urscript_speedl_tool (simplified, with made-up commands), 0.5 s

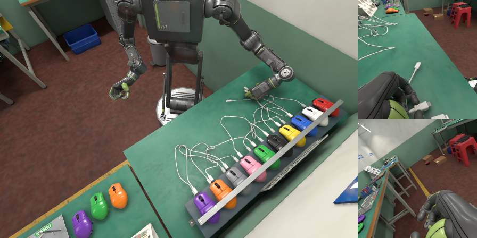R -361 753 535, 1 35 -94, -100 1 -1, 10, tips 18 29 106, 18 64 107, 6 43 74, -10 40 66, -22 39 60. L 357 847 631, -32 87 38, 75 -1 66, 2, tips 18 -33 107, 18 -57 108, 6 -44 63, -10 -41 57, -22 -41 52. Base. Camera 855, -5 87 48, 100 5 0

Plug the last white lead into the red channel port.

right: speedl(in_tool([0.000, 0.000, -0.001, 0.00, 0.00, 0.00]), a=5)
right: rq_move(229)
right: set_thumb([0.000, 0.000, 0.000])
right: set_index([0.000, 0.000, 0.000])
right: set_middle([0.000, 0.000, 0.000])
right: set_ring([0.000, 0.000, 0.000])
right: set_little([0.000, 0.000, 0.000])
left: speedl(in_tool([0.011, -0.011, -0.097, 0.56, 0.01, -0.98]), a=5)
left: rq_move(255)
left: set_thumb([-0.002, 0.015, 0.007])
left: set_index([-0.004, -0.013, 0.009])
left: set_middle([0.000, 0.000, 0.000])
left: set_ring([0.000, -0.002, -0.001])
left: set_little([0.000, 0.000, 0.000])
set_base([0.000, 0.000, 0.000])
